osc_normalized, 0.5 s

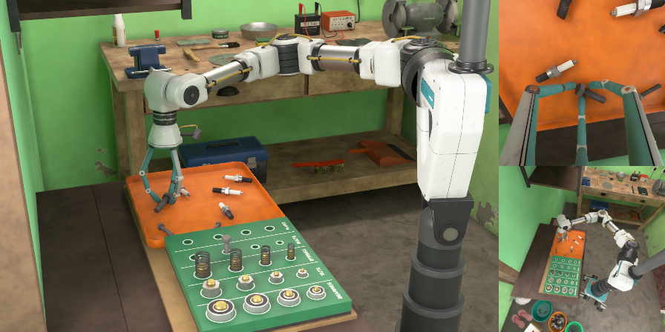R 659 -209 31, 2 8 -100, 31 95 9, 29, tips 0 -21 199, 19 11 199, -18 10 199. Base. Camera 401 1334 825, 3 -91 -41, -100 -3 -1

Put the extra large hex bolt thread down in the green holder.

[0.000, 0.000, 0.000, 0.000, 0.000, 0.000, 0.83, 0.000, 0.052, 0.000, -0.036, -0.018, 0.001, 0.041, -0.021, 0.000, 0.000, 0.000, 0.000]
